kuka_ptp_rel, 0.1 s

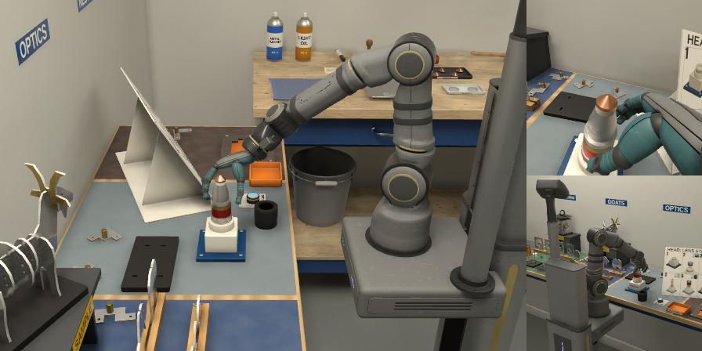R joints 21 -3 2 132 71 29 -50, 462 -16 977, 15 51 -85, 96 -28 0, 62, tips 13 2 105, 18 77 105, 4 77 105. Torso joints 516. Base. Camera 398 1151 1648, -2 -88 -47, -100 1 1

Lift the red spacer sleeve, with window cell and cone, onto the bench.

PTP_REL {A1 -0.16, A2 0.33, A3 0.12, A4 0.15, A5 1.03, A6 -0.31, A7 -0.96}
GRIP(56.8)
SET_thumb({thumb_x -0.1, thumb_y 3.8, thumb_z 0.0})
SET_index({index_x 0.0, index_y -4.1, index_z 0.0})
SET_middle({middle_x 0.0, middle_y -4.0, middle_z 0.0})
